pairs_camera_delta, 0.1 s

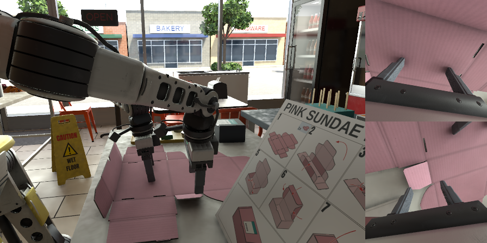R 33 140 616, -1 88 48, -14 -47 87, 66. L -99 149 777, 16 95 27, -14 -25 96, 100. Base. Camera 357, -2 -97 -25

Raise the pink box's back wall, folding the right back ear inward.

R: position x=+5 y=+23 z=-22 rotation rx=+11.3 ry=-0.6 rz=+1.4 grip=-10 | L: position x=-1 y=+14 z=+4 rotation rx=+0.0 ry=+0.6 rz=+0.2 | base forward=+0 left=+0 turn_left=+0.0
